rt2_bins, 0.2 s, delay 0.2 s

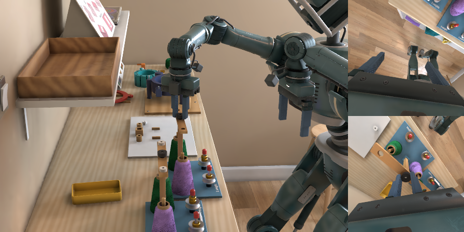R 526 -27 235, 0 0 -100, -72 70 0, 23. L 307 286 301, 0 0 -100, 0 -100 0, 110. Base. Camera 964 1445 830, -25 -90 -36, -96 27 0

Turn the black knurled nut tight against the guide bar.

0 128 128 127 128 128 47 255 128 128 128 128 128 128 0 128 128 128
